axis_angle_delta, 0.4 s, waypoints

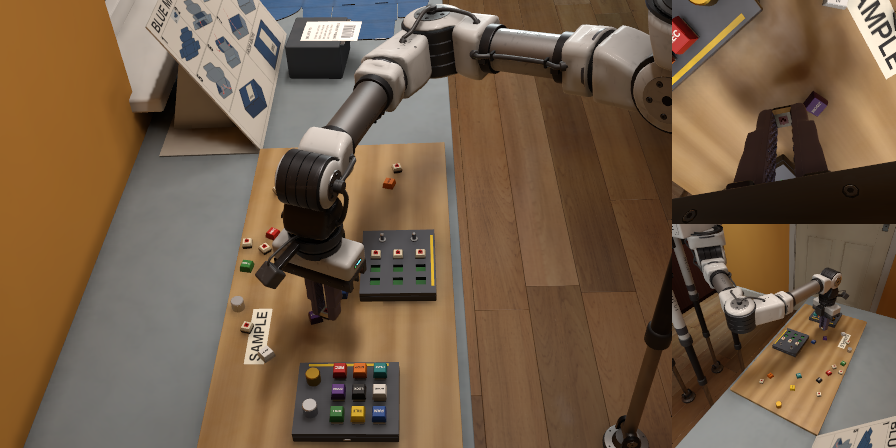R 697 121 61, 0 0 -100, 91 -42 0, 14. Base. Camera 570 855 885, 10 -73 -67, -99 -5 -9

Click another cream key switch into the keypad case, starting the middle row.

position: -5.3 -8.5 0.8; rotation: -0.01 0.01 1.00 20.4; gripper: 0.0
base: 0.0 0.0 0.0
